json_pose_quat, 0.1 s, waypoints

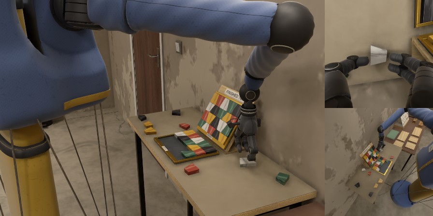R 591 -458 41, 0 0 -100, 57 82 0, 47, tips 0 -36 159, 15 34 160, -15 34 160. Base. Camera -412 -1161 669, 60 73 -33, 76 -64 -4
{"arm": {"position": [0.591, -0.458, 0.041], "rotation": [0.000, -0.296, -0.955, 0.000], "gripper": 0.047, "thumb": [0.000, -0.036, 0.159], "index": [0.015, 0.034, 0.160], "middle": [-0.015, 0.034, 0.160]}, "base": [0.000, 0.000, 0.000]}

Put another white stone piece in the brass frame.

{"arm": {"position": [0.591, -0.458, 0.026], "thumb": [0.000, -0.035, 0.159]}}
